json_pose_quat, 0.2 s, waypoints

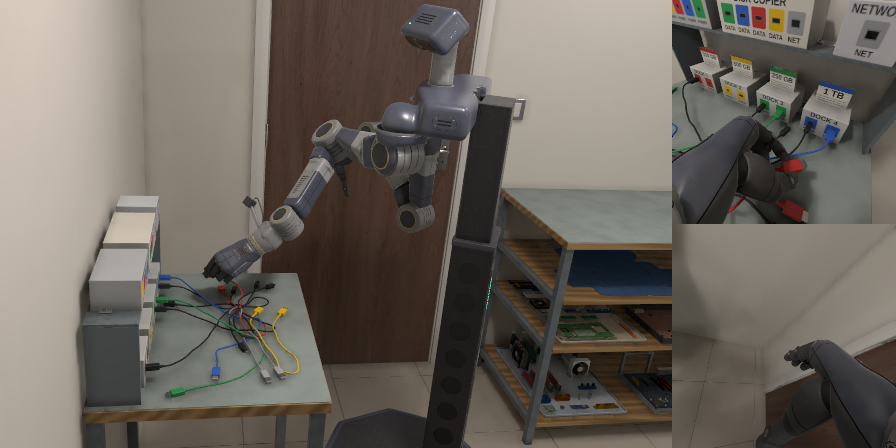R 390 -280 133, 0 0 -100, 100 0 0, 96, tips 15 -12 123, 21 106 124, 4 106 125, -13 107 122, -28 104 102. L 504 329 66, 61 -19 -77, -31 -95 0, 5, tips 16 -33 124, 16 -61 124, 7 -45 62, -10 -42 57, -22 -42 51. Base. Camera -224 1760 834, 26 -90 -36, -95 -30 8
{"right": {"position": [0.390, -0.280, 0.133], "rotation": [0.000, -0.707, -0.707, -0.001], "gripper": 0.096, "thumb": [0.015, -0.012, 0.123], "index": [0.021, 0.106, 0.124], "middle": [0.004, 0.106, 0.125], "ring": [-0.013, 0.107, 0.122], "little": [-0.028, 0.104, 0.102]}, "left": {"position": [0.504, 0.329, 0.066], "rotation": [0.052, 0.928, -0.146, 0.338], "gripper": 0.005, "thumb": [0.016, -0.033, 0.124], "index": [0.016, -0.061, 0.124], "middle": [0.007, -0.045, 0.062], "ring": [-0.010, -0.042, 0.057], "little": [-0.022, -0.042, 0.051]}, "base": [0.000, 0.000, 0.000]}

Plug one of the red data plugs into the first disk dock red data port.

{"left": {"position": [0.487, 0.362, 0.077], "rotation": [0.037, 0.934, -0.098, 0.342], "gripper": 0.000, "thumb": [0.016, -0.040, 0.122], "index": [0.017, -0.054, 0.122], "middle": [0.007, -0.045, 0.063], "little": [-0.021, -0.042, 0.051]}}
